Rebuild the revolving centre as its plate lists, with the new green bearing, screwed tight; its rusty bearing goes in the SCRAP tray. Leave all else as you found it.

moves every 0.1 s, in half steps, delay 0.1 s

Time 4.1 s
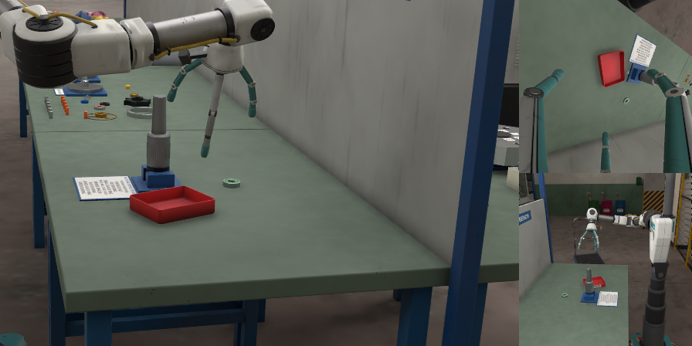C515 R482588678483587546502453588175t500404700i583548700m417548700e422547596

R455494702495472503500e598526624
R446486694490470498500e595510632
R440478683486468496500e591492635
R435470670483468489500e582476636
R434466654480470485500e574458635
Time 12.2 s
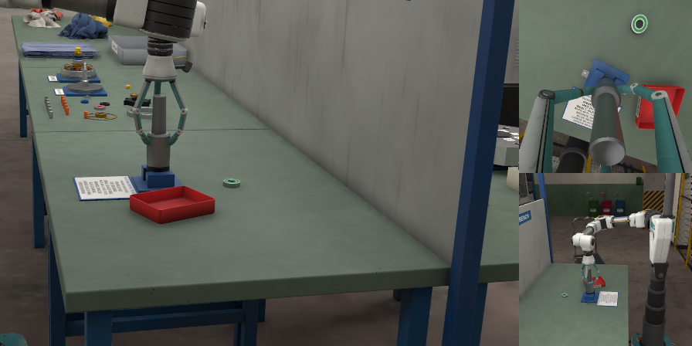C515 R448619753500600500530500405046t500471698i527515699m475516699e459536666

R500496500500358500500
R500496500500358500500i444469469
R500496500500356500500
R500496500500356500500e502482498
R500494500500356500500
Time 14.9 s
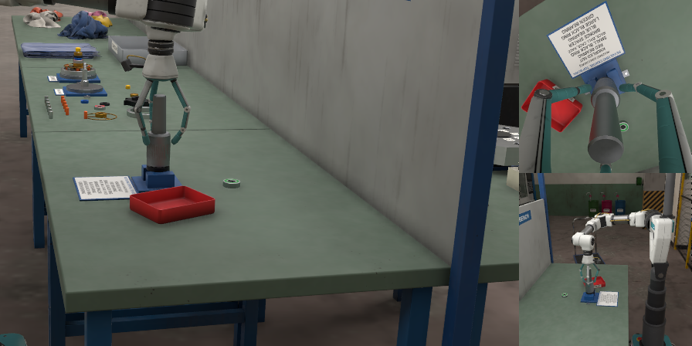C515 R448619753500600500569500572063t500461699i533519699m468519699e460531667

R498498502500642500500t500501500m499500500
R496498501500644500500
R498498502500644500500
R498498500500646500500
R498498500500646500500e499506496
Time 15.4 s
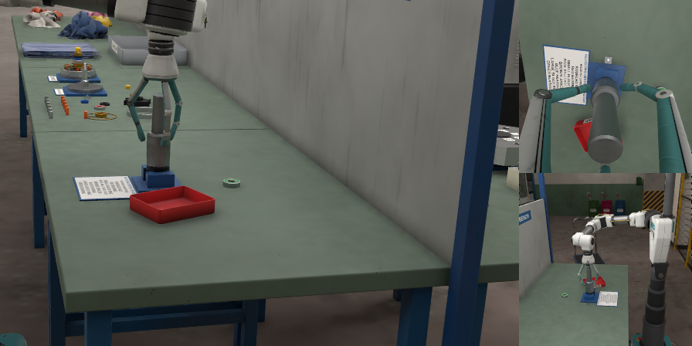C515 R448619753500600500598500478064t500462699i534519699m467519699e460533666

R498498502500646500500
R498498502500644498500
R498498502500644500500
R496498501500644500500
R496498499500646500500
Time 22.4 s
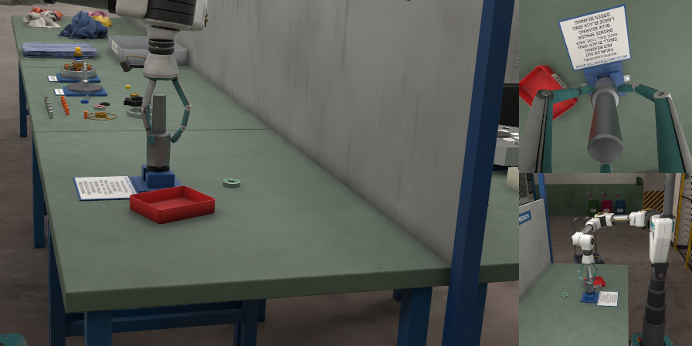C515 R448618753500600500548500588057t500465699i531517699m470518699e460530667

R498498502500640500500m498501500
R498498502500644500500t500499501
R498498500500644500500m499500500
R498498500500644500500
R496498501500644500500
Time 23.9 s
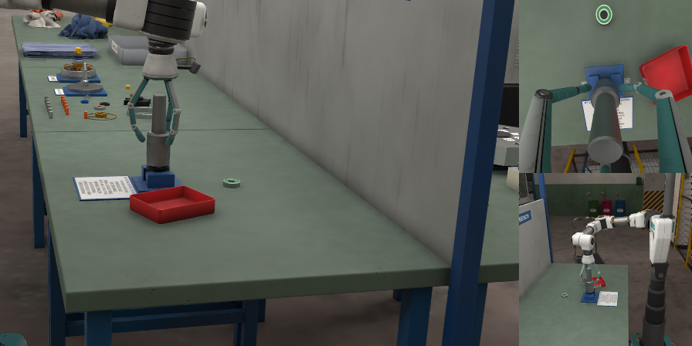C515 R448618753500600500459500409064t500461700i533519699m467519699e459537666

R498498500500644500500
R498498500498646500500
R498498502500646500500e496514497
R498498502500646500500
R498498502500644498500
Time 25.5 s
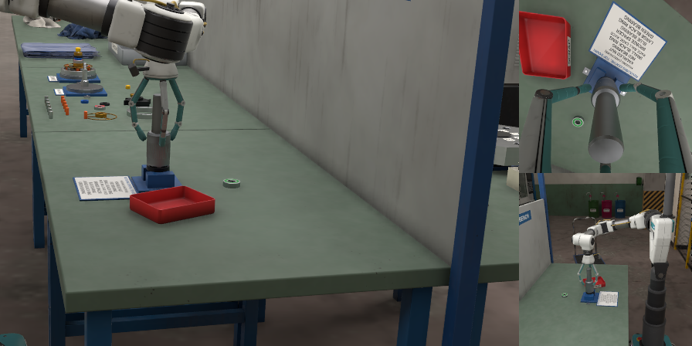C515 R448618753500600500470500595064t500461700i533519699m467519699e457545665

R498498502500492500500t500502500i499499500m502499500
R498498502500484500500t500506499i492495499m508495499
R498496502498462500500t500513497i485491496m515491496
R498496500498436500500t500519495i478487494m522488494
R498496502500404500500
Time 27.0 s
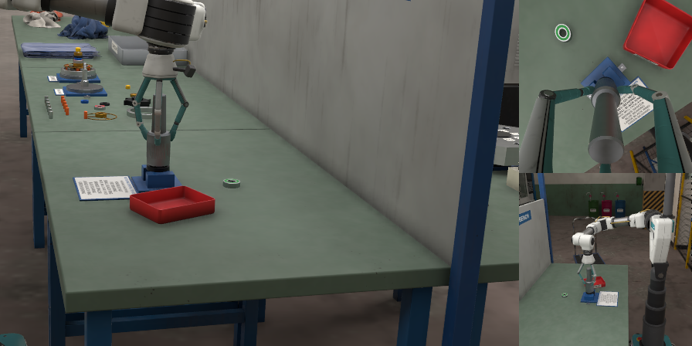C515 R448618753500600500423500436048t500470699i526516699m473515699e459538666

R498496500500356498500i481486494m522490494
R498496500500354500500
R498496500500354500500
R498496500500354500500
R498496502500356500500e502482498
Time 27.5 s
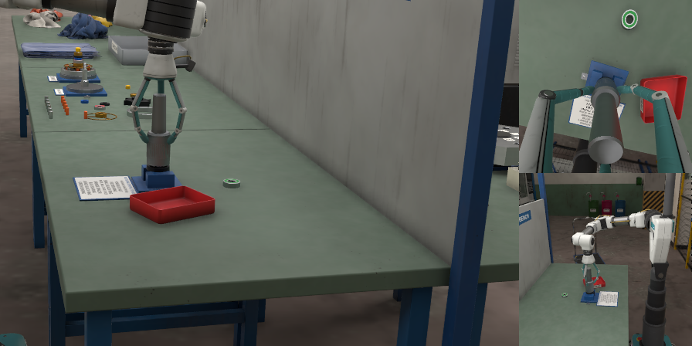C515 R448618753500600500516500401048t500469699i526516699m473515699e459536666

R498496502500356500500
R500496502500354500500
R500496502500354500500
R500496502500354500500
R498496502500354500500
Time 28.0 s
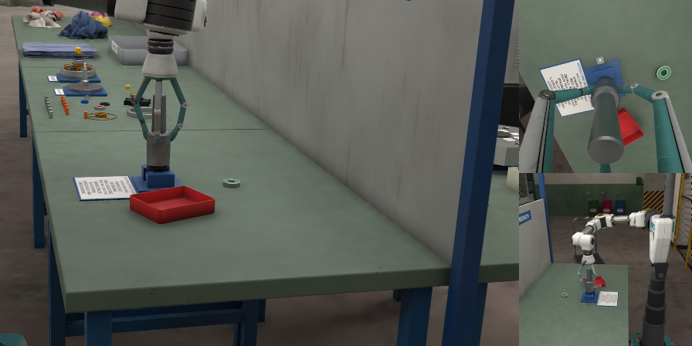C515 R448618753500600500593500464048t500469699i527516699m474515699e460533667

R498496502500354500500
R498496502500356500500
R498496502500356500500
R498496502500356500500
R498496502500362500500
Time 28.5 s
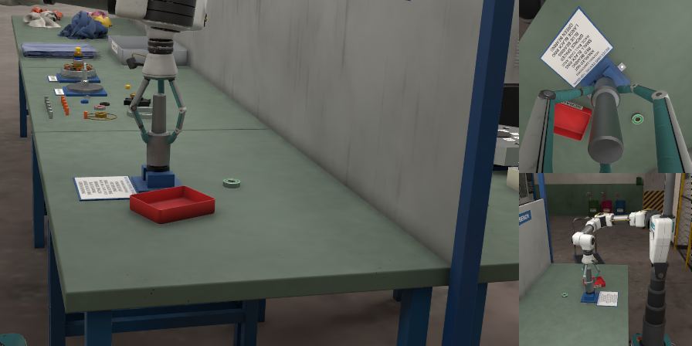C515 R448618753500600500578500562048t500469699i527516699m474515699e460531667

R498496502500400500500
hold
R498496502498480500500
hold
hold
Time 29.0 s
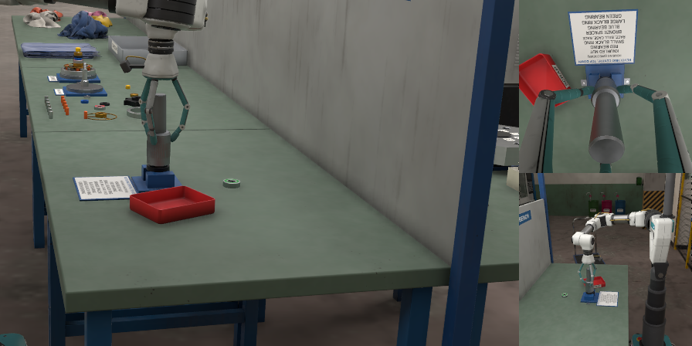C515 R448618753500600500526500597048t500470699i527516699m474515699e460530667

hold
Rt500508498i489493497m510495497
R496496501500502500500t500499500i499500500m500500501
R496496501500508500500i501500500m499500500e501494496
R496496501500516500500t500499500i501501500m499501500
R498498502500538500500t500499500i502501500m499501499
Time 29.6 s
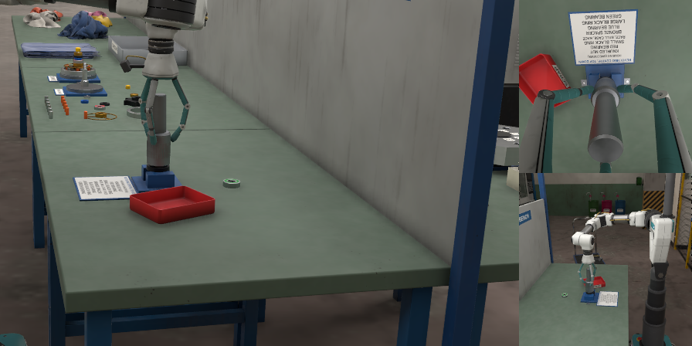C515 R448618753500600500527500596052t500467699i529516699m472516700e460530667

R498498502500562500500t500498500m498501500
R498498502500596500500t500495500i504502500m495502500
R496498499500620500500
R496498499500636500500i503502500
R498500500500642500500i501501500
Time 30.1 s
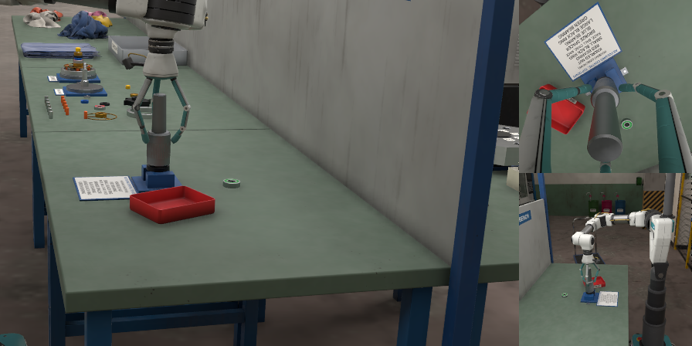C515 R448618753500600500576500565062t500462699i533518699m468519699e460530667

R498498502500644500500
R498498502500644500500e499508494
R498498502500644500500
R498498500500646498500
R498498500500646500500
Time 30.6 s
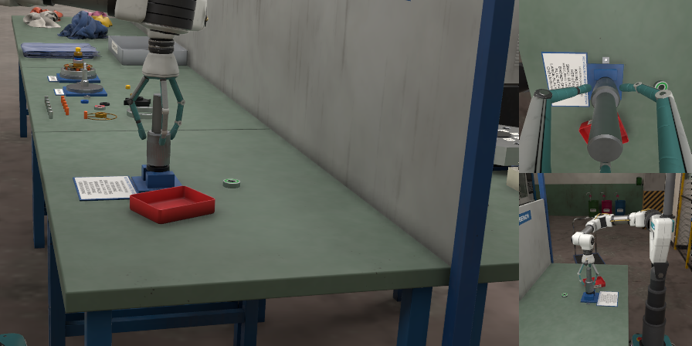C515 R448618753500600500595500468063t500462699i533519699m467519699e460532666

R498498502500646500500
R498498502500644500500
R498500502500644500500e499510496
R496498501500644500500
R498498502500646500500
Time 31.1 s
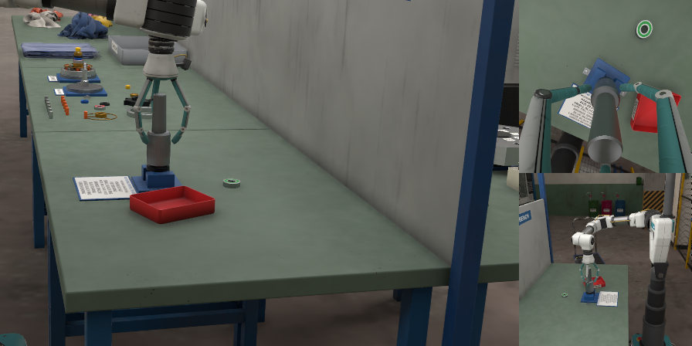C515 R448618753500600500520500402063t500462699i533519699m467519699e459535666

R498498502498646500500
R498498500498646500500
R496498501500644500500
R496498501500644498500
R498498500500644498500e499510496
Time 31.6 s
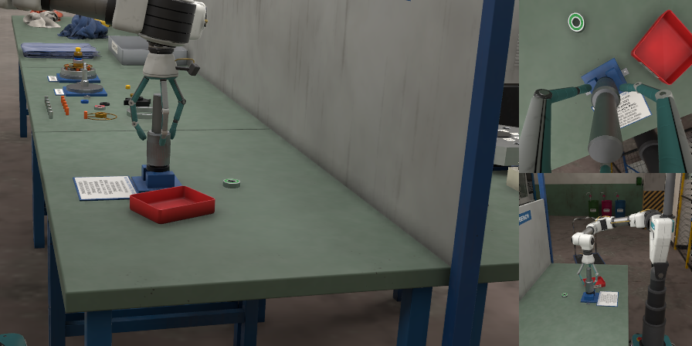C515 R448618753500600500426500433063t500462699i533519699m467519699e459538666

R498498502500646500500
R498498502500646500500
R498498502500644500500
R498498500500644500500
R498498502500644500500
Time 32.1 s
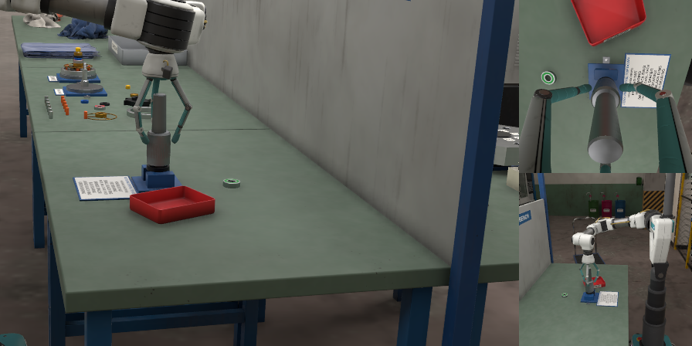C515 R448618753500600500402500521063t500462699i533519699m467519699e459541665

R496498501500646500500
R496498501500638500500
R498498502500598500500
R498498502500554500500
Re501496496
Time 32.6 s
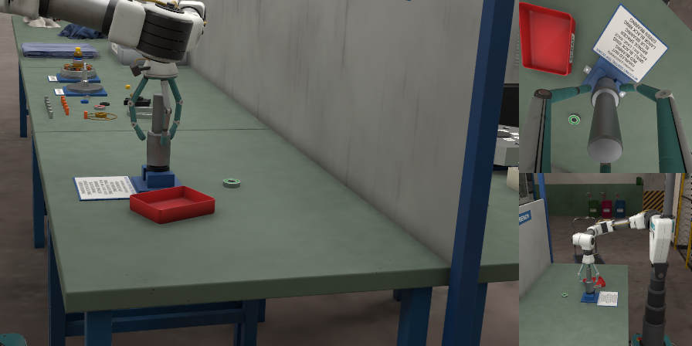C515 R448618753500600500466500594063t500462699i533519699m467519699e458545665

hold
hold
hold
R498498502500498500500t500505500i495497500m504498500
R498498502500496500500t500510500i490495500m509495500
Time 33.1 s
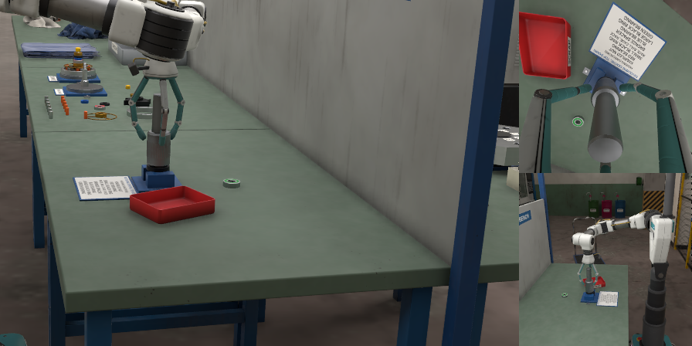C515 R448618753500600500470500596063t500462699i533519699m467519699e458544665

R498498502500492500500t500505500i493496499m507496499
R498498502500484500500t500519495i476486492m524486492
R498498502500462500500t500535488i457475481m543475481
R498498502500436500500t500545481i446468471m555469471
R498496502500404500500t500544482
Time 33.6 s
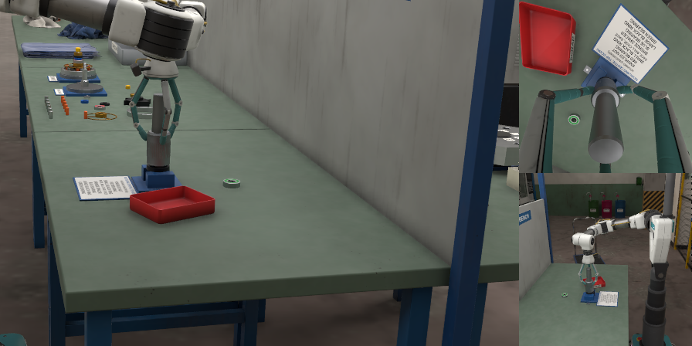C515 R448618753500600500458500591047t500470698i526516699m474515698e458544665

R498496502500380500500t500542483i447467471
R496496501500364498500t500541484i447466471
R496496501500358498500
R496496501500356498500
R498496502498356500500
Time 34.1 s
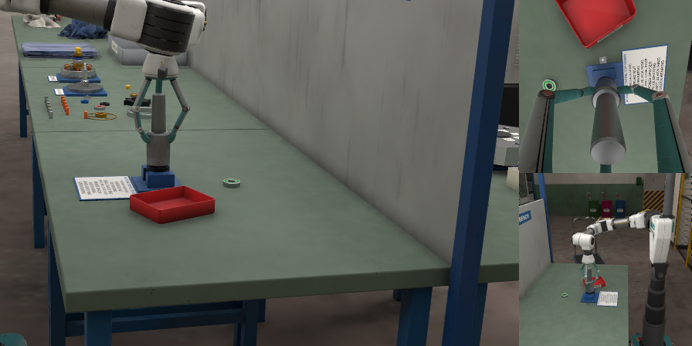C515 R448618753500600501403500525047t500471697i526516699m474516698e458542665

R498496502498356500500e504478499
R498496502498354500500
R496494499500354500500
R498494500500354498500
R498494500500356498500
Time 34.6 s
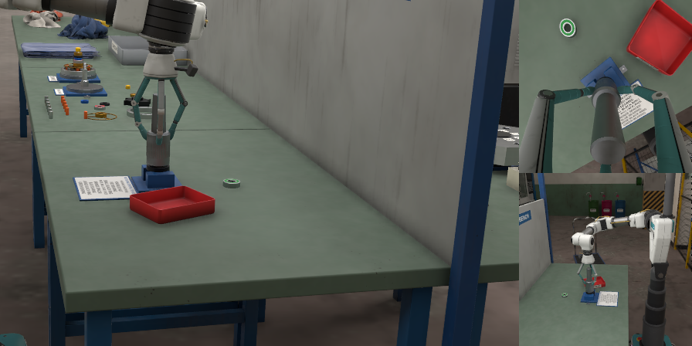C515 R448618753499600500430499429047t500471697i526516699m474516698e459538666

R498494502500356498500
R498496502500356500500
R498494502500354500500
R498494500500354500500
R498492500500354500500
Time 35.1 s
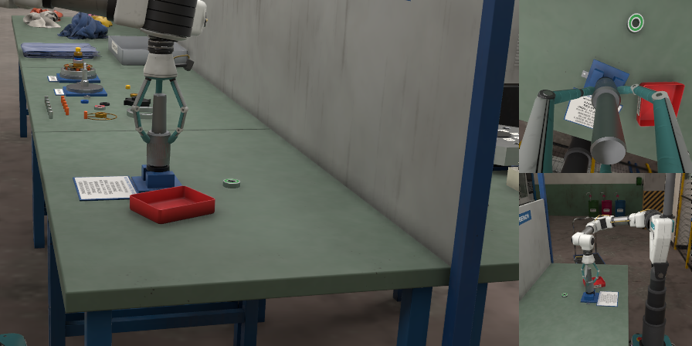C515 R448618753500600500526500403047t500471697i526516699m474516698e459535666

R498490500500354500500e503480496
R498488502500356500500e503480496
R498488502500356500500e503480496
R498486502500356500500
R498484502500354500500
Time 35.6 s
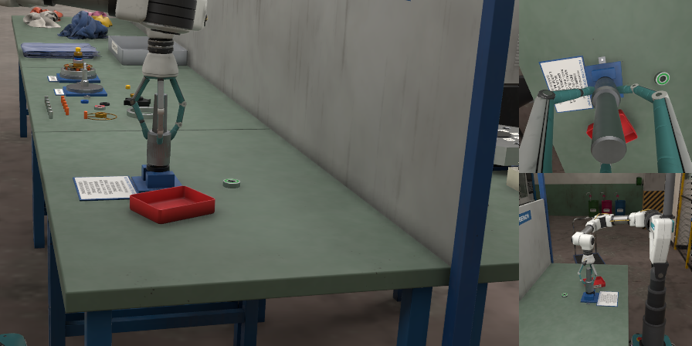C515 R448618753500600500596500474047t500471698i526516699m475516698e460532667

R498484502500354500500
R498484502500354500500
R498486502500356500500
R498486502500356500500
R498486502500364502500
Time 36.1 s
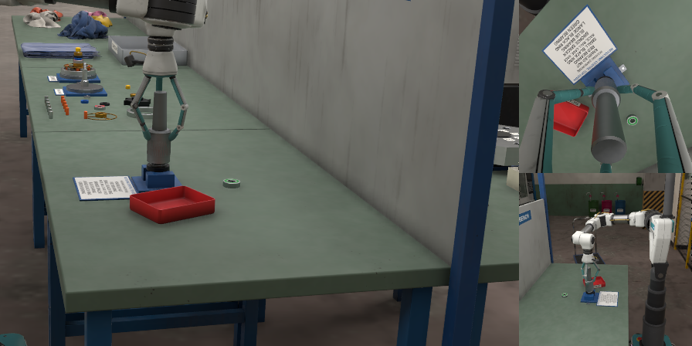C515 R448617753501600500578500563047t500471698i527515699m475516698e460530667

R498480502500402500500
R498482502500446500500
R496486501
hold
hold
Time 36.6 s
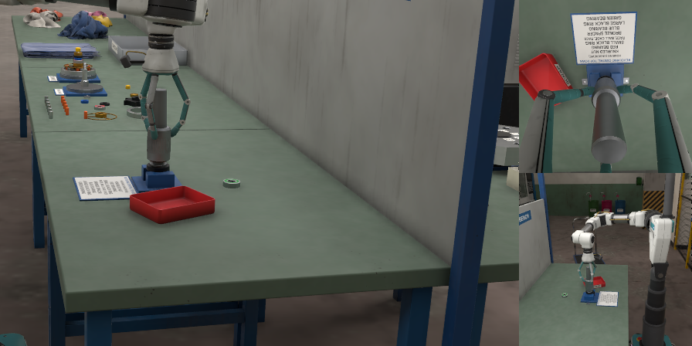C515 R448615753500600500525500597047t500471697i527515699m475516698e460528666

hold
R496470501500514500500
R496446501500530500500
R498418502500542500500
R496402501498546500500e501452492
R496394501498548500500e501450496
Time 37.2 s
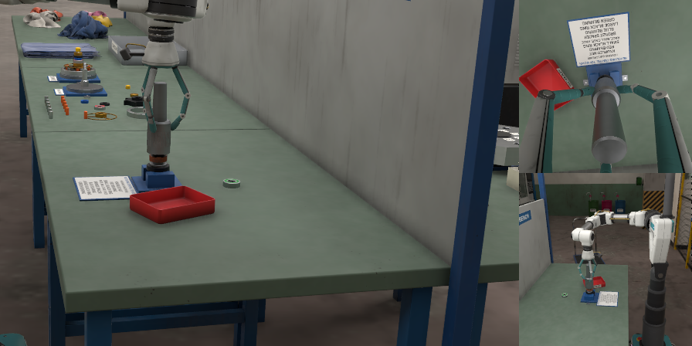C515 R448609753500600500537500593047t500471697i527515699m475516698e460526666

R493392503500548500500e499444494
R476396509500548500500e499450506
R455406519500548500500t500541485i445467470
R420434534500548500500
R395462549500546500500
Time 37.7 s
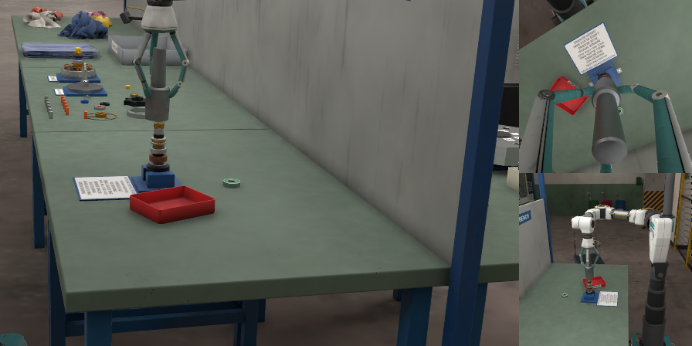C515 R446589754500600500567500574047t500471698i527515699m475516698e460515667

R378482554500546500500e494482580
R372490557500548500500e490486590
R370492557500548500500e485486595
R370494557500548500500e481486598
R370498555500548500500e474488603
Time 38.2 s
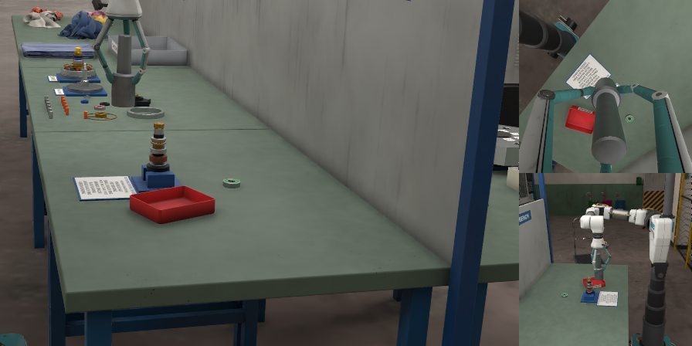C515 R422586765500600500588500548047t500471698i527516699m475516699e459511685

R377510552500548500500e470500603
R401542541500548500500e475520583
R429580530500548500500e482538562
R461610516502548500500i445468470m552467471e491560535
R483622505502548500500e495570517
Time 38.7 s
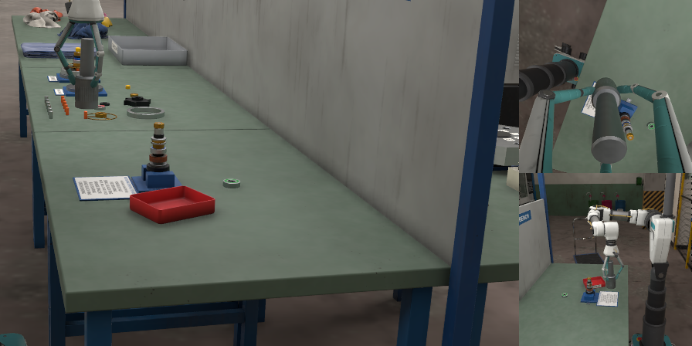C515 R400593775501600499599500515047t500471698i527515699m475516698e453513705

R494626501502548500500e499576506
R496624499502548500500e497572504
R496612499500546500500e495570503
R496590499500546500500e493556505
R496564499500546500500e493544503
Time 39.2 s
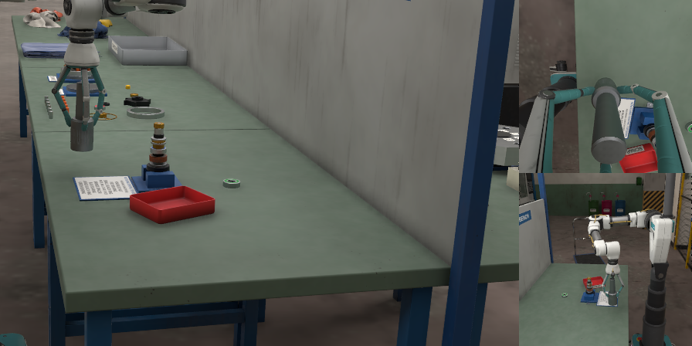C515 R398620776500600500598500481047t500471698i526516699m474515699e452528708

R496544499502544500500e496534497
R498522500500532500500e498518498
R498506500500518500500e501508496
hold
hold
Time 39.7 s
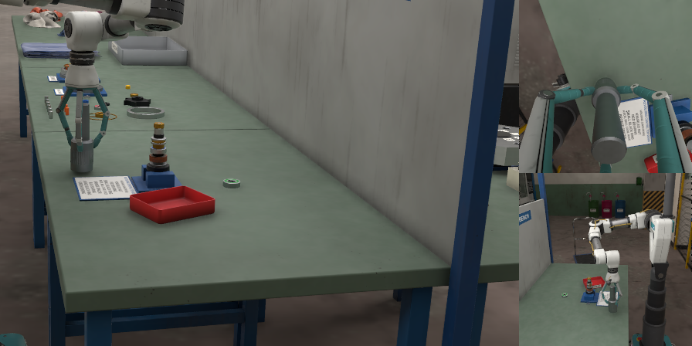C515 R398631776500600500589500455047t500471698i526516699m474515698e451535709

hold
hold
R498494502i446466469m553468470
R498498502
R496502501
R496502499
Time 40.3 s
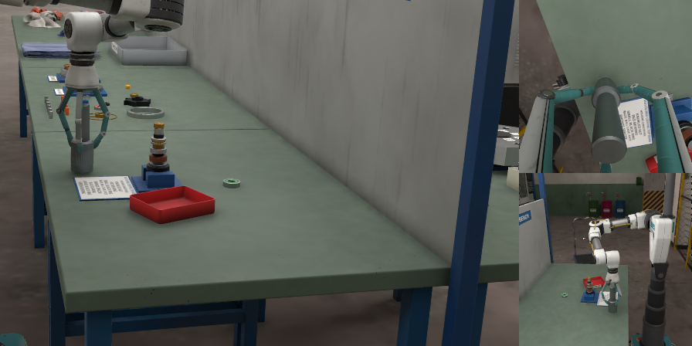C515 R398631776500600500589500454047t500471698i526515699m475516698e451536709

R496502499
R498502500
R498502502
R498504502
R498506500
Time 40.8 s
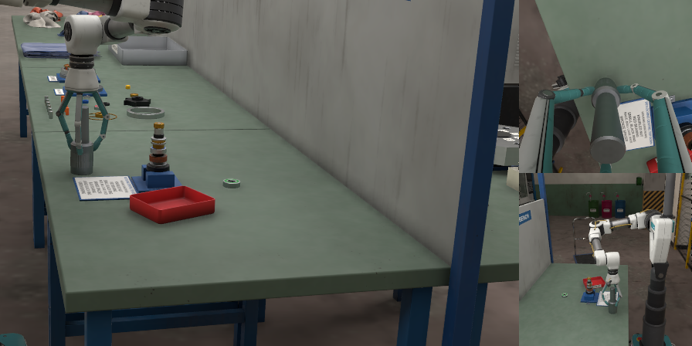C515 R398633776500600500589500454047t500471698i526515699m475516698e451537709

R500508500
R498492500
hold
Ri446468470m552468471
hold
